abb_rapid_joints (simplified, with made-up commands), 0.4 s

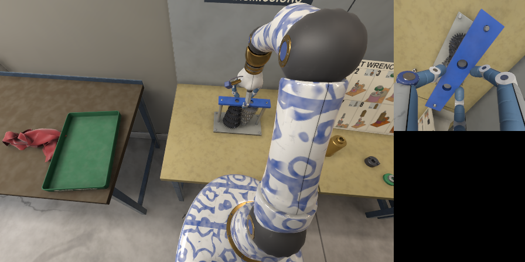R joints -9 27 -6 101 3 52 0, 521 33 865, 0 -1 -100, 100 4 0, 44, tips 0 -34 146, 25 15 146, -24 14 146. Torso joints 445. Base. Camera 7 159 1453, 50 6 -86, 12 -99 0
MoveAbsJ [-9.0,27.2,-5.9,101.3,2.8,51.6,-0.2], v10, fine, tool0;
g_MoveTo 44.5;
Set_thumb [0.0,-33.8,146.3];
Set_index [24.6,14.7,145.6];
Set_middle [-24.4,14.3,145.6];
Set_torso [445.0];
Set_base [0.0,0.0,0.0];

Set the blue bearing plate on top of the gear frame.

MoveAbsJ [-9.0,27.5,-5.8,101.8,2.8,50.8,-0.2], v20, fine, tool0;
g_MoveTo 29.7;
Set_thumb [0.0,-23.3,143.2];
Set_index [19.6,7.2,142.9];
Set_middle [-19.4,7.7,143.3];
Set_base [-0.1,0.2,0.0];
